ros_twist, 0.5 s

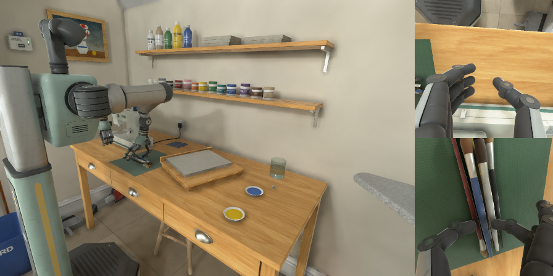R 428 58 22, -22 0 -98, -97 10 22, 21, tips 0 -21 128, 23 89 139, 0 18 130, -23 90 138. L 343 316 87, -1 0 -100, 0 100 0, 30, tips 0 25 145, 23 -23 147, 0 -23 147, -23 -23 146. Base. Camera -264 -1041 551, 74 60 -30, 64 -77 3

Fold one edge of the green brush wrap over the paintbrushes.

right_twist: {linear: {x: 0.001, y: 0.000, z: 0.032}, angular: {x: 0.00, y: 0.00, z: 0.00}}
right_gripper: {position: 0.022}
right_thumb: {thumb_x: 0.000, thumb_y: 0.000, thumb_z: 0.002}
right_index: {index_x: 0.000, index_y: 0.016, index_z: -0.012}
right_middle: {middle_x: 0.000, middle_y: 0.000, middle_z: 0.002}
right_ring: {ring_x: 0.000, ring_y: 0.015, ring_z: -0.011}
left_twist: {linear: {x: 0.000, y: 0.000, z: 0.000}, angular: {x: 0.00, y: 0.00, z: 0.00}}
left_gripper: {position: 0.030}
left_thumb: {thumb_x: 0.000, thumb_y: 0.000, thumb_z: 0.000}
left_index: {index_x: 0.000, index_y: 0.000, index_z: 0.000}
left_middle: {middle_x: 0.000, middle_y: 0.000, middle_z: 0.000}
left_ring: {ring_x: 0.000, ring_y: 0.000, ring_z: 0.000}
cmd_vel: {linear: {x: 0.000, y: 0.000}, angular: {z: 0.000}}
